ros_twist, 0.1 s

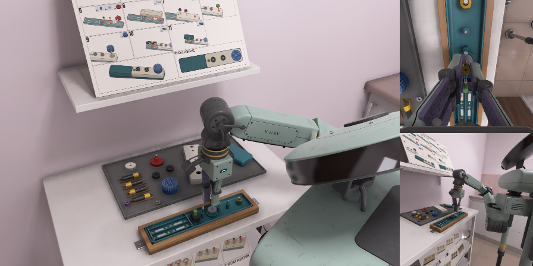R 493 -77 938, 0 0 -100, -94 34 0, 10. Base. Camera 38 475 1611, 56 -62 -55, -73 -68 1

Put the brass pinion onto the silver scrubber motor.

twist: {linear: {x: 0.000, y: 0.000, z: -0.041}, angular: {x: 0.00, y: 0.00, z: 0.00}}
gripper: {position: 0.007}
cmd_vel: {linear: {x: 0.000, y: 0.000}, angular: {z: 0.00}}
